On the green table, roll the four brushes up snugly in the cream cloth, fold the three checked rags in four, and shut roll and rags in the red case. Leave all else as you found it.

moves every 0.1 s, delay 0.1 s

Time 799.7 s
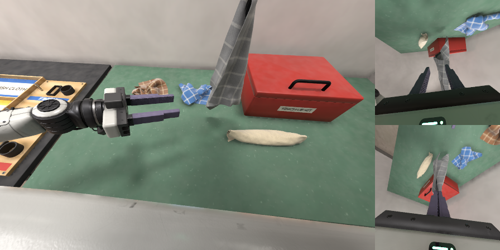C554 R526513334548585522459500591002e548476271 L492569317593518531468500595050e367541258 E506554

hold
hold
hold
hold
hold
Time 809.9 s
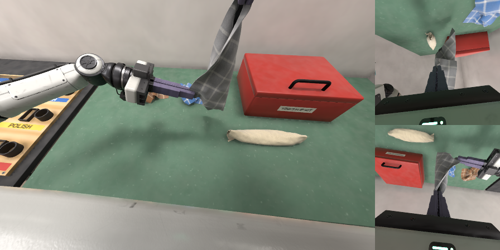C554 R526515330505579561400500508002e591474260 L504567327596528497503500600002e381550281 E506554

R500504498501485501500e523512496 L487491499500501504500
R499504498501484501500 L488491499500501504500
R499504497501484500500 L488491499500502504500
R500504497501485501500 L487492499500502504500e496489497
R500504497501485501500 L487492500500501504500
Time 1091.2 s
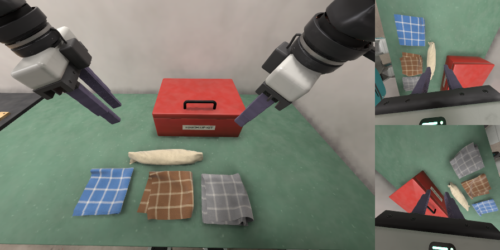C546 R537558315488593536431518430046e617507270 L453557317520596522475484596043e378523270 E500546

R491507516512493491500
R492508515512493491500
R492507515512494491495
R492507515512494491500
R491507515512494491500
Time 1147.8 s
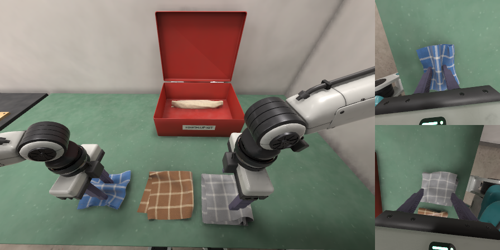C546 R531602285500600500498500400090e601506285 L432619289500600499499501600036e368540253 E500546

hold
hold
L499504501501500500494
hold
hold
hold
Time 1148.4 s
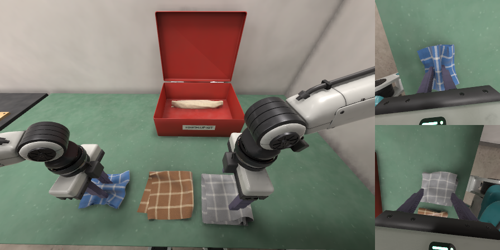C546 R531602285500600500498500400090e601506285 L432619289500600499499501600026e368540253 E500546

L499505501500500500496
hold
L499504501
hold
L500504501501500500494
hold
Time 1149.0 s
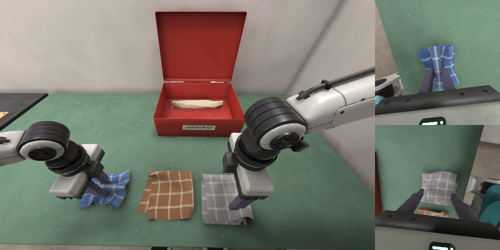C546 R531602285500600500498500400090e601506285 L432619289500600499499501600023e368540253 E500546

hold
hold
L499504500500500500494
hold
hold
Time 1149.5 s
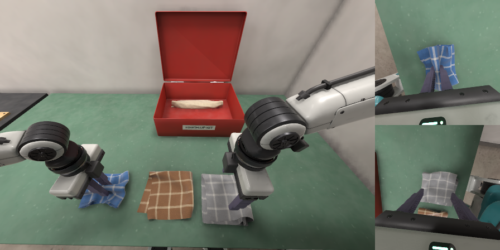C546 R531602285500600500498500400090e601506285 L432619289500600499499501600015e368540253 E500546

hold
L499504500500499500492
L499504500500499500492
L500504499500500500494
L500504499500500500494
L499504499500500500494
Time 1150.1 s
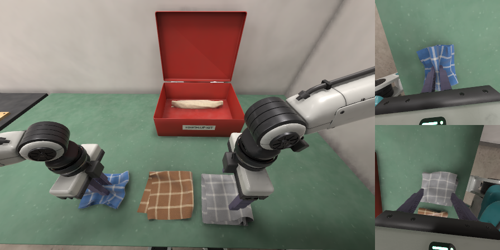C546 R531602285500600500498500400090e601506285 L432619289500600500499500600013e368540253 E500546

hold
hold
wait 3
L500499500
L500498499
L500498499
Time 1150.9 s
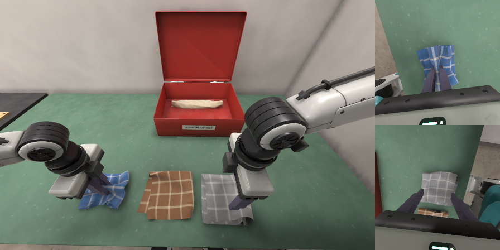C546 R531602285500600500498500400090e601506285 L432619289500600500499500600012e368540252 E500546

L500495500
L501488502
L502483503500498500495
L502481504500497500495
L503480505500497500495
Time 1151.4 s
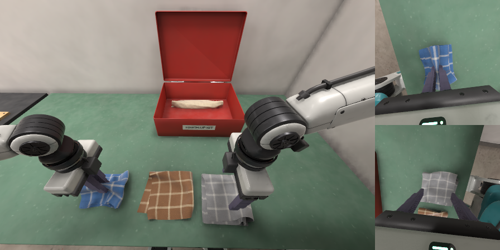C546 R531602285500600500498500400090e601506285 L433614289500600500498500600011e368538252 E500546

L506480509499494500500
L509481514499491500500
L511481516500489500500
L511480517500489500500
L511480517500489500500
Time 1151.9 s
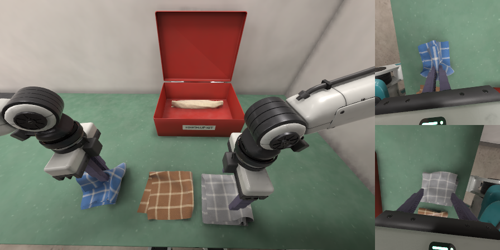C546 R531602285500600500498500400090e601506285 L436603295500600499484501599010e370535259 E500546

L511481517500488500500
L511481517500488500500
L510482515500490500500e511489515
L506489509501494500500
L502496503
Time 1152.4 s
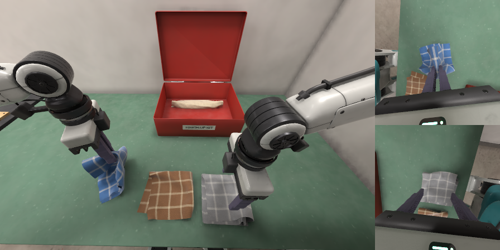C546 R531602285500600500498500400090e601506285 L442592304500600499463501593010e376531269 E500546

hold
hold
hold
hold
hold
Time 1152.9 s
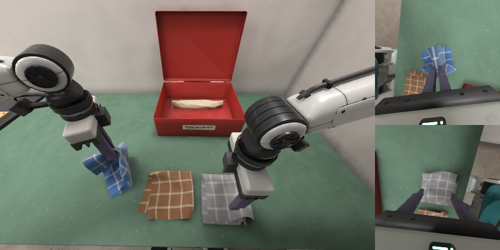C546 R531602285500600500498500400090e601506285 L443591305500600500462500592010e377530269 E500546

hold
hold
hold
L499500503499499500500
L498500506499497500500
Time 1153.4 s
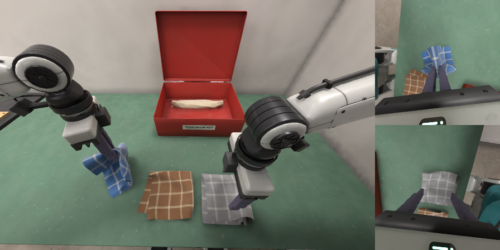C546 R531602285500600500498500400090e601506285 L443591305500600500462500592010e377530269 E500546

L498499507500497500500
L499499506501497500500
L499499506
L498499507500498500500
L498499507500497500500
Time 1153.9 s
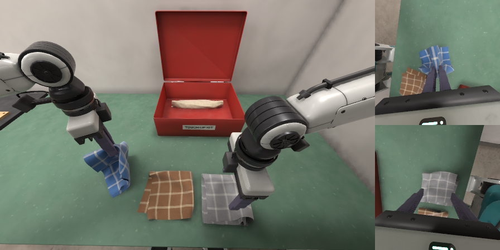C546 R531602285500600500498500400090e601506285 L442590309500600500457500590010e377530270 E500546

L499499507500497500500
L499499507500497500500
L498499507500497500500
L498499506500497500500
L499499506
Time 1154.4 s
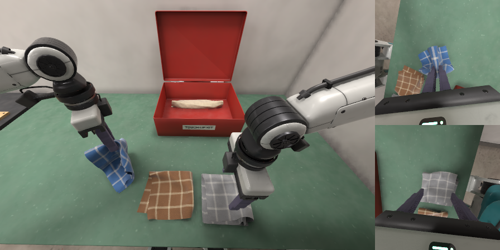C546 R531602285500600500498500400090e601506285 L441590312500600499452501588010e378530271 E500546

L499499504500499500500
hold
hold
hold
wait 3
L504503501499498501500
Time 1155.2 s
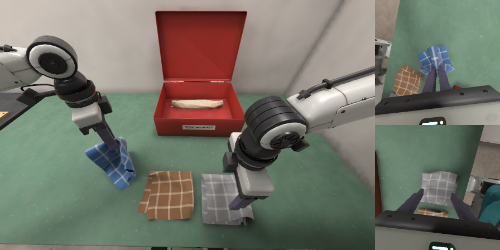C546 R531602285500600500498500400090e601506285 L440589314500600499451501587010e379530272 E500546

L508505503498496503500
L510506503498495504500
L510506503498496504500
L509506503498496504500
L509506503498495504500
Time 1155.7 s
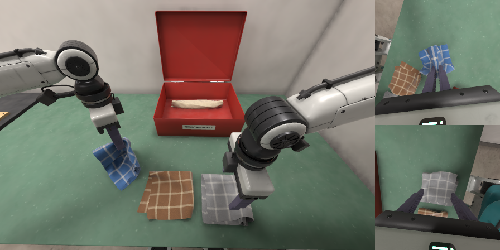C546 R531602285500600500498500400090e601506285 L445592315494600496445501583010e384529278 E500546

L510506503497495503500
L510507503497496503500
L506509503496497505500
L503511503496497507500
L503512503495497507500
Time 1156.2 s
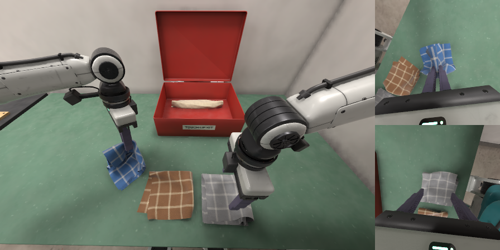C546 R531602285500600500498500400090e601506285 L449596317487598488438501578010e392530286 E500546

L503512502495496508500e522500515
L503512502495496507500
L502511502495497507500
L500510500496499506500
L499508499497500504500e510498505
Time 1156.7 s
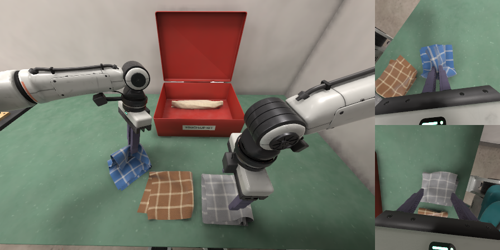C546 R531603285500600500498500400090e601506285 L450603318474594477433500574010e403532293 E500546

L497507498497500503500e507495503
L497507498497500503500e507496503
L498507497497500503500
L498507497497500503500
L497508497497500503500
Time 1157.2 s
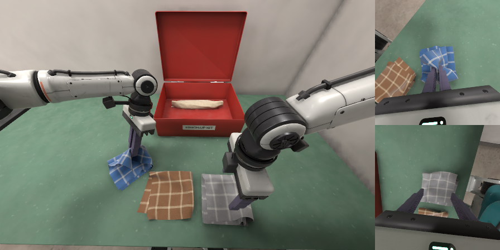C546 R531602285500600500498500400090e601506285 L449607317468591472433500574010e408531296 E500546

L497507498498500503500
L499504499499500502500
hold
hold
hold
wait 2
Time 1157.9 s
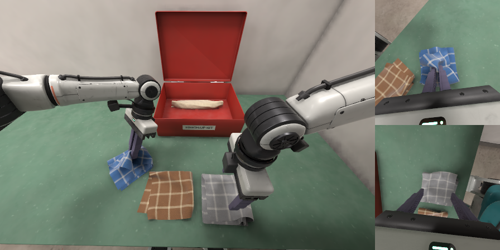C546 R531602285500600500498500400090e601506285 L448610316465589470433499574010e410533297 E500546

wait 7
L498500501
L496501503501500499500
L496502504501500498500
L496502503502500497500
L496502503
L496501503502500498500
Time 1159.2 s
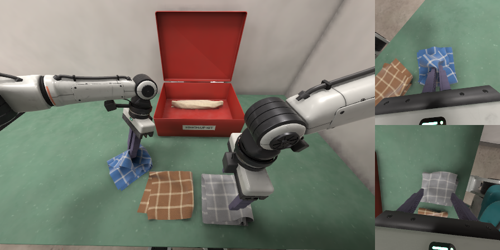C546 R531602285500600500498500400090e601506285 L447610317468590471433500574010e407533296 E500546

L496502503503500496500
L496503502504500495500
L496504502505500494500
L496504502505500494500
L495504502505500494500
